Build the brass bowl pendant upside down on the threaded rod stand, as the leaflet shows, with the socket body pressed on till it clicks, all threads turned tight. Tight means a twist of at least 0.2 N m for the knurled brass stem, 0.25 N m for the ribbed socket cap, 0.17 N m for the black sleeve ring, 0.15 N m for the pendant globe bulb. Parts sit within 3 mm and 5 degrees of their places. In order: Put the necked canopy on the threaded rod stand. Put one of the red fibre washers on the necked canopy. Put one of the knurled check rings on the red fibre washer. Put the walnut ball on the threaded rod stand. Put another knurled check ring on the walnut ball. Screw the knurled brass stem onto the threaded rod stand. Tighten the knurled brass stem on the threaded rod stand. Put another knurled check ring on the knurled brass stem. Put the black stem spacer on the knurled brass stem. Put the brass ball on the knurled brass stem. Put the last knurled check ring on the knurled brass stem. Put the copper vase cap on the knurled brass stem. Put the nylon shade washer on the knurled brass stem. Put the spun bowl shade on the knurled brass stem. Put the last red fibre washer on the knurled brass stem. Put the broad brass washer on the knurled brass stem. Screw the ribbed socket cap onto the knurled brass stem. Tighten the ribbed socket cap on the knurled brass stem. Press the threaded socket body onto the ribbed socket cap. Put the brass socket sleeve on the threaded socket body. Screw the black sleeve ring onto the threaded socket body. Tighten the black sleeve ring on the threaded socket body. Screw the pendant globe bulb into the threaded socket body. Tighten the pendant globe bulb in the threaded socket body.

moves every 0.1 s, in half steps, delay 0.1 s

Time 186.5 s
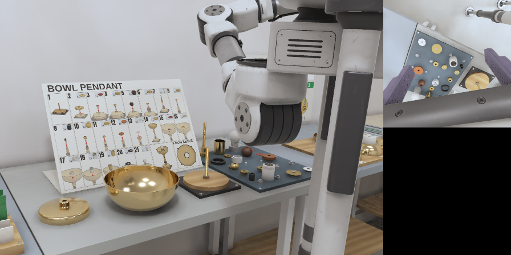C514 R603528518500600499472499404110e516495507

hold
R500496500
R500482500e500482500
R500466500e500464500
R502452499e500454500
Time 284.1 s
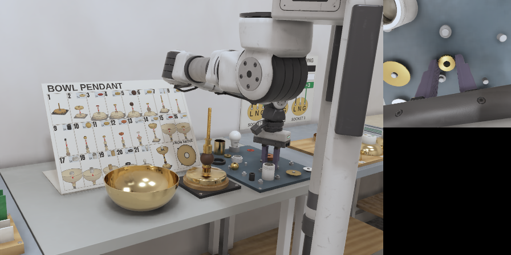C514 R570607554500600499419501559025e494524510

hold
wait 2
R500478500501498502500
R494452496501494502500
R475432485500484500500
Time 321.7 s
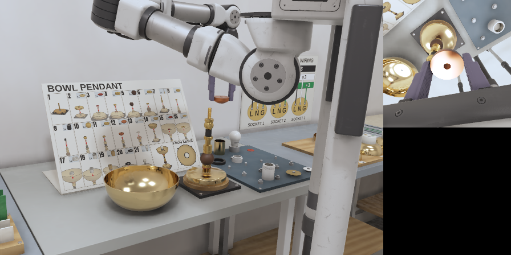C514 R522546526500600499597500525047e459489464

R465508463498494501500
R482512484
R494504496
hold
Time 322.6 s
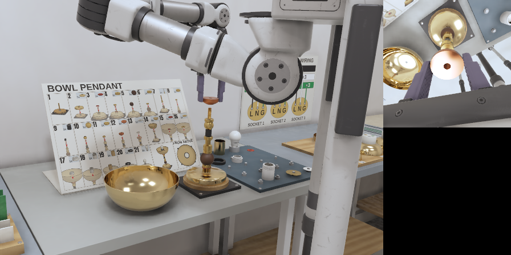C514 R516547519500600499596501528047e455490452

R500508500
R500508500
R502508499
R502508499
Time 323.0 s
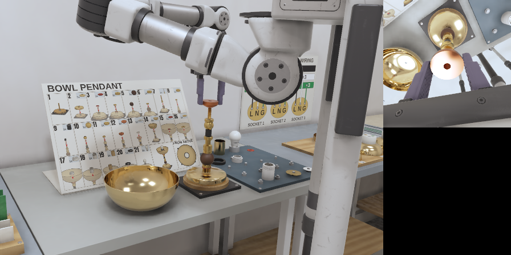C514 R516549519500600499596501528047e454491452

R500508500
R500508500
R500506500
hold
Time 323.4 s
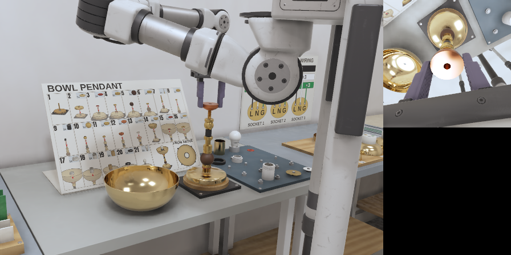C514 R516551519500600499596501528047e454492452

hold
hold
R500512500
R500526500500498500511
R500528500
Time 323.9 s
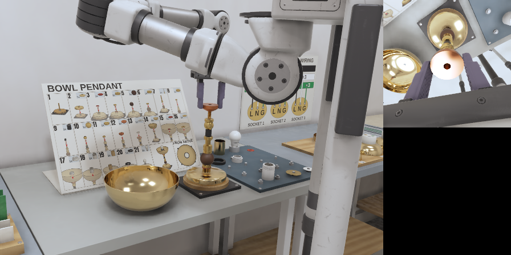C514 R516552519500600499596501528047e454492453

R500522500
R502512499
R502504499
hold
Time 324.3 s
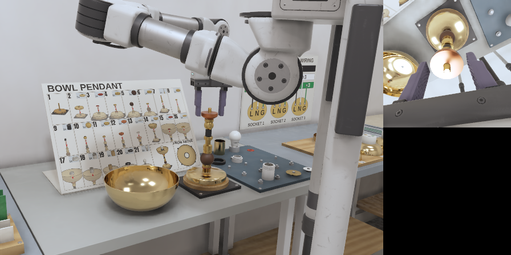C514 R516557519500600499596501529058e454494453

hold
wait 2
R500472500
R505448502500500500488
R534448513500496500500
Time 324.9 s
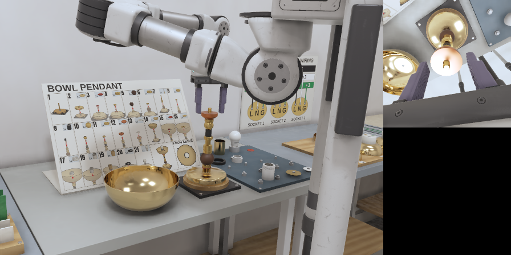C514 R516552519500600499596501529058e454491453

R567464526500492500500
R586496533500488500500
R593526534500488500500
R592546533499488498500e544508592
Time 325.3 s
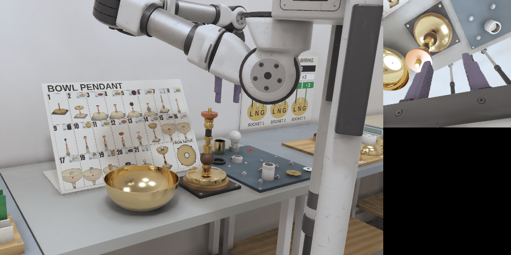C514 R531549525500600499593501536046e460487464

R588552534501488497500e547518588
R586556533502488499500e553520586
R587558532500488500500
R587558531500488500500
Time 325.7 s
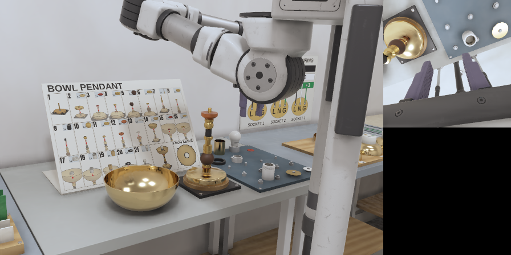C514 R550560532500600498590501544046e471489484

R585558532502488499500
R586558533501488497500
R587558532501488497500
R587558532502488499500
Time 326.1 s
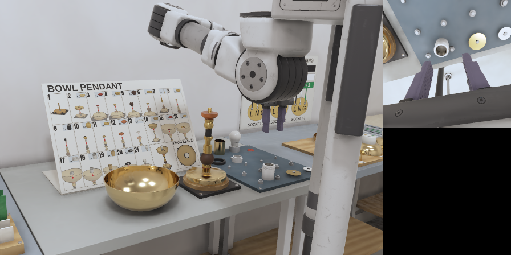C514 R569573539500600498585501552046e485495501

R585558532500488500500
R585558532500490500500
R585558532502490499500
R584558530502488499500
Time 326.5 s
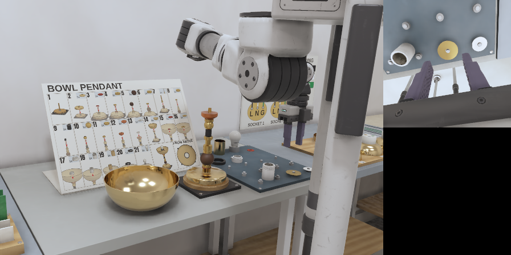C514 R590587547500600498580501560046e508505515

R575558529500488500500
R551556521500492500500
R527548510502494499500
R508528503
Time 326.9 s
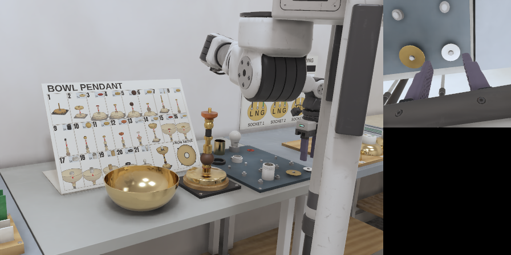C514 R601598551499600498576502564046e520512519

R503508501
hold
hold
R501512502
R502524504
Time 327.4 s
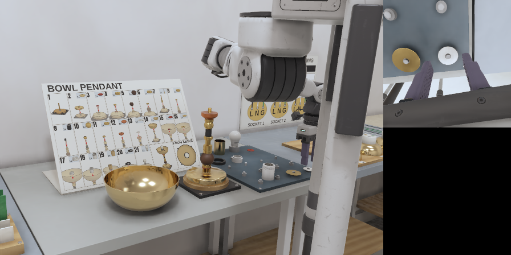C514 R602600551500600499576501565046e521515520

R502528504
R501522502
R500512500499500498500
hold
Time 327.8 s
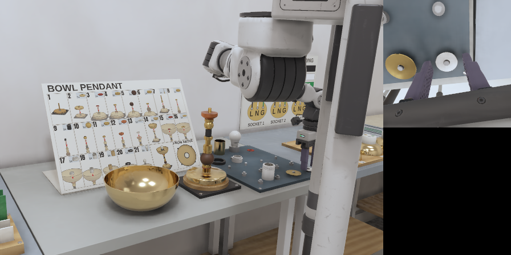C514 R602605552500600499576501565046e522517520

hold
R499500498500500500480
hold
R500502500
hold
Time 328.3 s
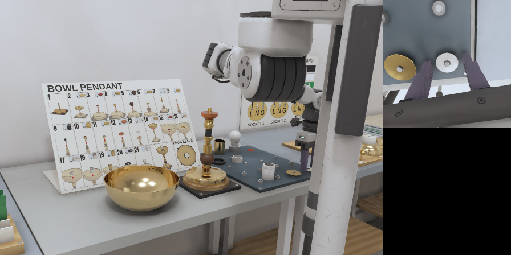C514 R602606552501600499576500565046e522518520

hold
hold
hold
R500500500500500500493
R500500500500500500504
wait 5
R497478499
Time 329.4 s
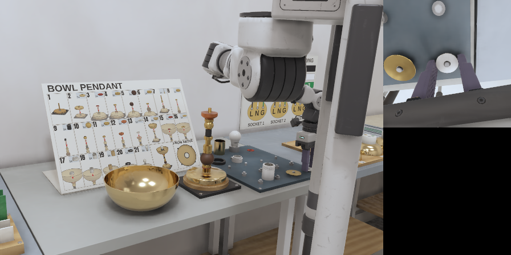C514 R602606552501600499576500565033e522518520

R490454498500498500500
R466438489500494500500
R442434478501492502500
R423436471498492501500
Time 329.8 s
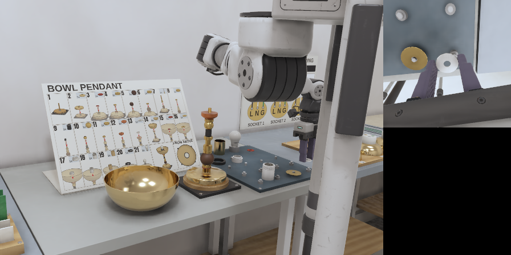C514 R595594549500600500573500568033e513510518

R418440469498492501500
R415442468498490501500
R414442467498490501500
R415442468500490500500
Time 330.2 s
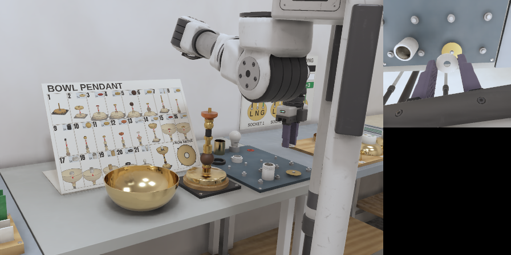C514 R580583543501600499569500572033e500502512

R415442468500490500500
R415444468499490503500
R415444468499490503500
R415442468498490501500
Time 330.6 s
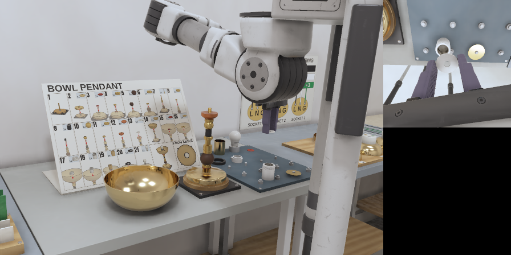C514 R561570536500600499563500577033e483493498

R415442468498492501500e436480422
R415442468498492501500e432510423
R413444469500490500500e439510420
R413444469500490500500e449492413
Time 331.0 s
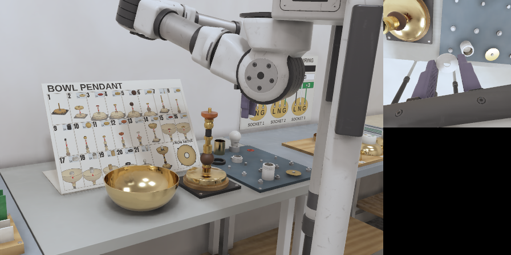C514 R541556529501600499557500582033e466489477

R415446468499490503500e457484412
R413456468499490503500e462492412
R413472469498490501500
R432496476498492501500
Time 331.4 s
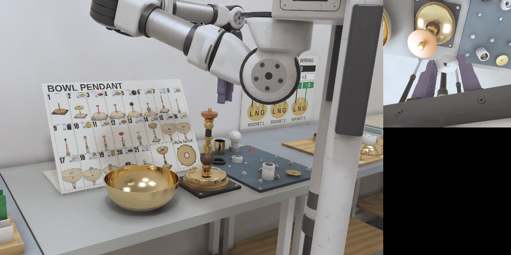C514 R524547522500600499552501585033e459487462

R456514485
R479514492500498500500
hold
hold
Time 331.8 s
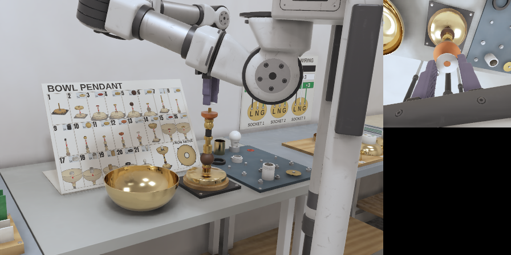C514 R516549519500600499549501587033e455489452

hold
R501502502
R501504502
R500506500
R500508500501500502500
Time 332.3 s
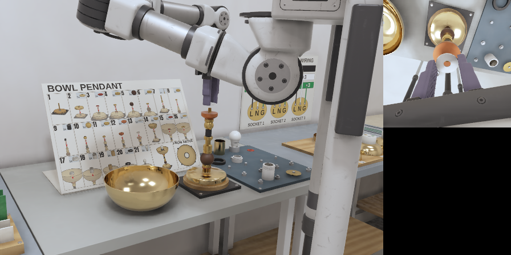C514 R516549519500600499549501587033e455489452

R500510500
R500510500
R500510500
R501510502
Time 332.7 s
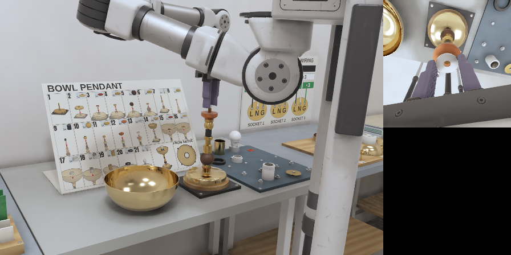C514 R516551519499600499549501587033e455489452

R501510502
R500510500
R500510500
R500510500
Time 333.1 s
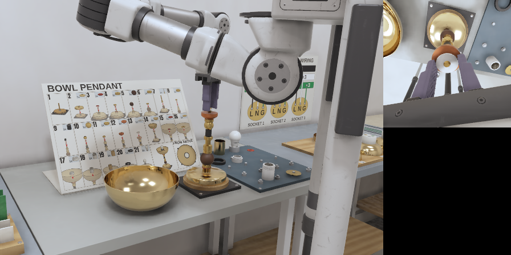C514 R516553519499600499549501587033e455490452

R500508500
hold
hold
hold
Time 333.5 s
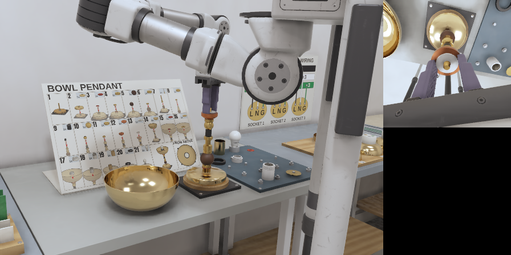C514 R516555519499600499549501587033e454491453

R500500500500500500511
hold
hold
hold
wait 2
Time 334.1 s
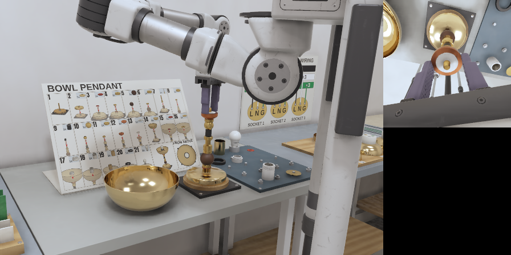C514 R516555519499600499549501587044e454491453

R499486498
R497462497
R482456480502498499480
R457472454
